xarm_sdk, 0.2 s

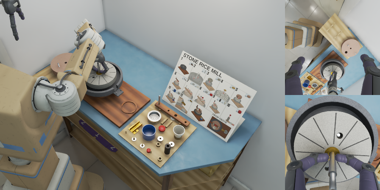R 514 -203 148, 2 -1 -100, -24 -97 0, 11, tips 0 -15 130, 0 13 131. L 425 107 462, 1 2 -100, 95 30 2, 126, tips 0 74 146, 0 -74 146. Base. Camera -489 -649 1229, 63 13 -77, 20 -98 0
right.set_servo_cartesian([514.4, -202.5, 148.0, 179.8, -1.1, -13.8])
right.set_gripper_position(77)
right.move_thumb(0.0, -15.2, 130.1)
right.move_index(0.0, 12.8, 131.0)
left.set_servo_cartesian([424.7, 107.0, 461.9, 179.1, -1.0, 107.4])
left.set_gripper_position(850)
left.move_thumb(0.0, 74.3, 146.0)
left.move_index(0.0, -73.9, 146.4)
base.move(0.0, 0.0, 0.0)

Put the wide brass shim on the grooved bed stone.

right.set_servo_cartesian([513.9, -202.4, 163.7, 179.8, -1.2, -13.8])
right.set_gripper_position(31)
right.move_thumb(0.0, -11.2, 130.1)
right.move_index(0.0, 10.5, 130.6)
left.move_thumb(0.0, 73.7, 146.8)
left.move_index(0.0, -74.0, 146.4)
